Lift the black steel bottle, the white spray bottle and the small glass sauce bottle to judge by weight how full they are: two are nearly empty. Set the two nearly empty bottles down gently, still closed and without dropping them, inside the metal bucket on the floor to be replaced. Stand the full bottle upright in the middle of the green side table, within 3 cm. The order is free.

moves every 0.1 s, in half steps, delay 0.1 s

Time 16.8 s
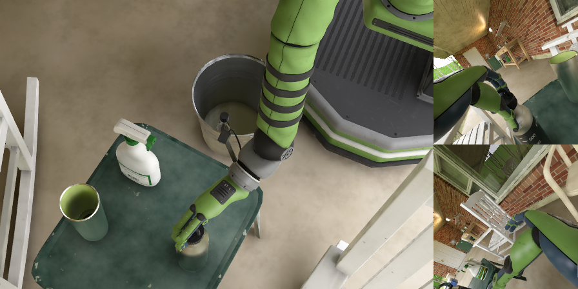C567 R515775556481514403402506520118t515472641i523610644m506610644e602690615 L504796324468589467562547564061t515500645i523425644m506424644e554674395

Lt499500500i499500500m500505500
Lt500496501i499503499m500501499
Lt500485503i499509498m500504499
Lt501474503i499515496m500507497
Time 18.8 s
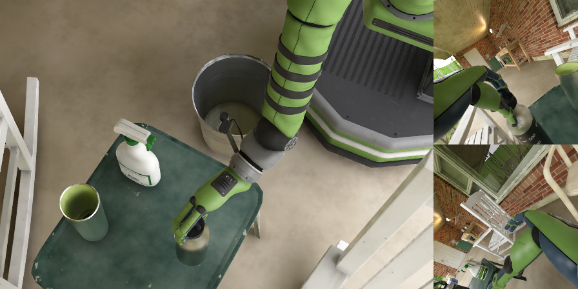C567 R515775556481514403402506520118t515472641i523610644m506610644e602690616 L504781324468588467562547563050t515491647i523427644m506427644e563663399

L502474502
hold
hold
L500496530
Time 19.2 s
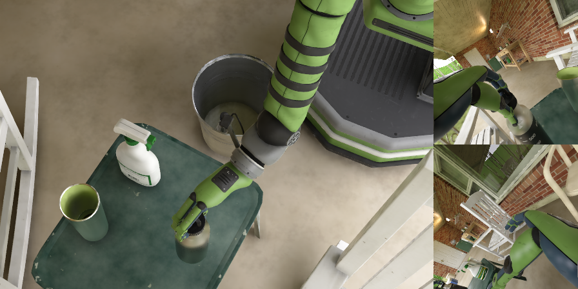C567 R515775556481514403402506520118t515472641i523610644m506610644e602690615 L504778324468589467562546564050t516492648i523427644m506427644e564661399

L501494562
L500494600
L500494622
L501498634t500479501
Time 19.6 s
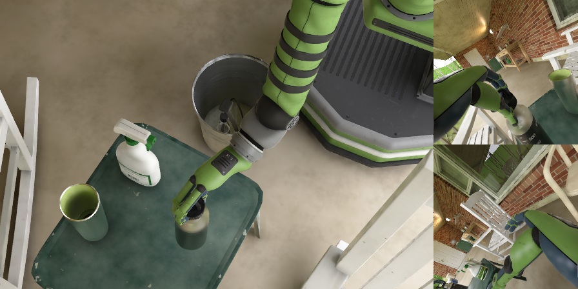C567 R515775556481514403402506520118t515472641i523610644m506610644e602690615 L504778334467588467562547563050t516492648i523427644m506427644e565658402

L500498641
L500500643500502498500
L498500643
L498502641
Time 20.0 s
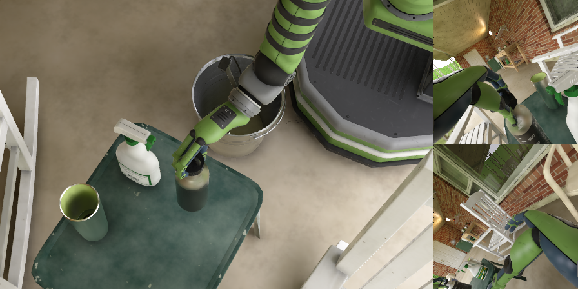C567 R515775556481514403402506520118t515472641i523610644m506610644e602690615 L504778360468588467562547563050t515492647i523427644m506427644e566653412

L498506641500502500500
L496512641
L496516641
L495524639
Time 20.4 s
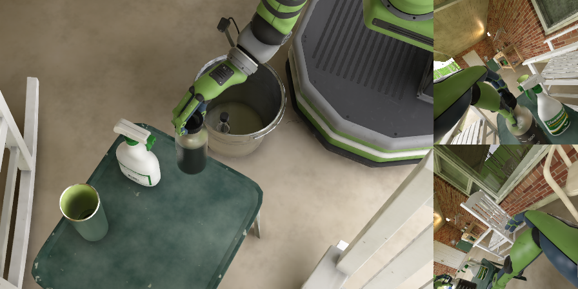C567 R515775556481514403402506520118t515472641i523610644m506610644e602690615 L503780383467588467563547562050t515492647i523427644m506427644e563652420

L497532637500502498500
L503542632
L509550630t502480501i498518496
L516560625500502500500
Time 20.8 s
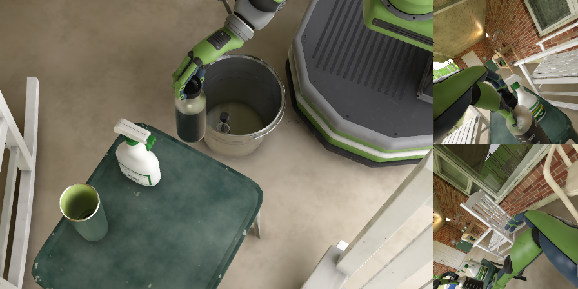C567 R515775556481514403402506520118t515472641i523610644m506610644e602690615 L502786403468589467563546562050t515492647i523427644m506427644e556655429

L524568620
L533574612
L541580607500502500500
L548582600
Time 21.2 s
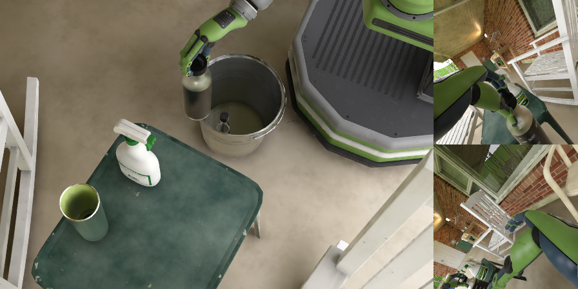C567 R515775556481514403402506520118t515472641i523610644m506610644e602690615 L507799425467589467564547561050t515492647i523428644m506427644e542668449

L556586598
L560586593498502498500
L566588589
L567588585e472616595
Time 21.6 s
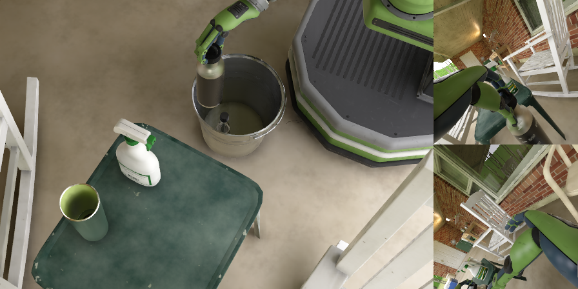C567 R515775556481514403402506520118t515472641i523610644m506610644e602689615 L516814441467588467565547560050t515492647i523428644m506427644e534685466

L569590581e479620588
L569594577e487626583
L568600571502502500500e495628583
L563606563e502634576
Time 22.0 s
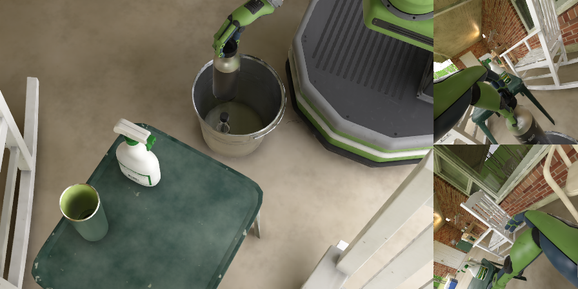C567 R515775556481514403402506520118t515472641i523610644m506610644e602689615 L528829454467588467565547560050t515492647i523428644m506427644e531706481

L559612555e507636566
L550620546e513638555
L541626537500500498500e518640543
L530632526e521638530
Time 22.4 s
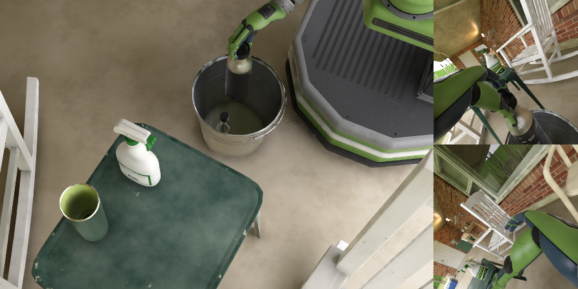C567 R515775556481514403402506520118t515472641i523610644m506610644e602689615 L536846461467588467565547560050t515492647i523428644m506427644e532723489

L522634518e524634520
L515636511e527632510
L511638507
L506634503
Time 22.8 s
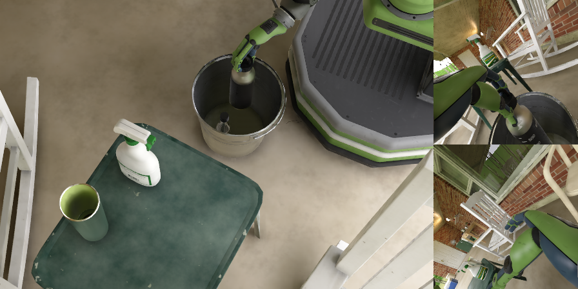C567 R515775556481514403402506520118t515472641i523610644m506610644e602690615 L539872465467588466565547560050t515492647i523428644m506427644e537751494

L504628502t502480501m499510498
L502612502
L502598500
L500576500
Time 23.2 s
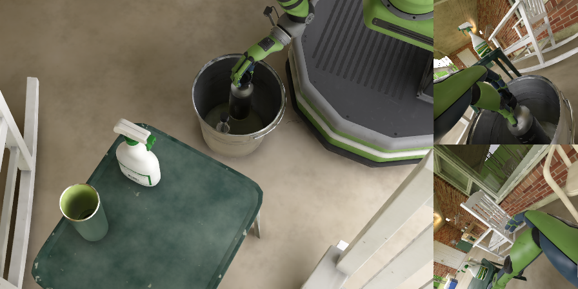C567 R515775556481514403402506520118t515472641i523610644m506610644e602689615 L540892465468588466565547559050t515492647i523428644m505427645e543768493

L500560500
L500544502
L500532500
L502518500
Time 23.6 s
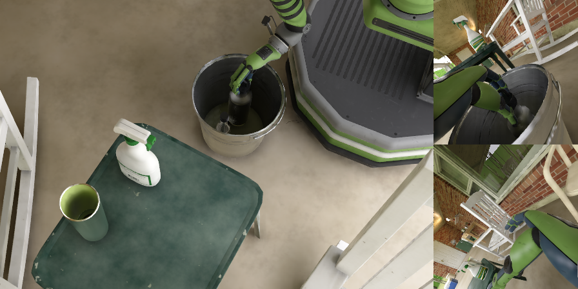C567 R515775556481514403402506520118t515472641i523610644m506610644e602689615 L540902465468589467566546560050t515492647i523428644m505427645e547776492

hold
hold
Lt500480501i499517495
hold
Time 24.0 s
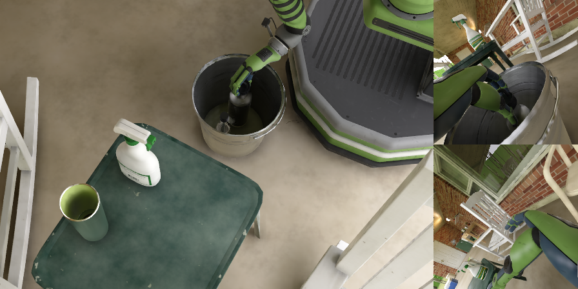C567 R515775556481514403402506520118t515472641i523610644m506610644e602690615 L540903465467589467566546560050t515492647i523428644m505427645e547777492

hold
Lt501490501i499509498m500505498
Lt501500500i499500500m500501500
L500498498t501501500i500499500m500499500
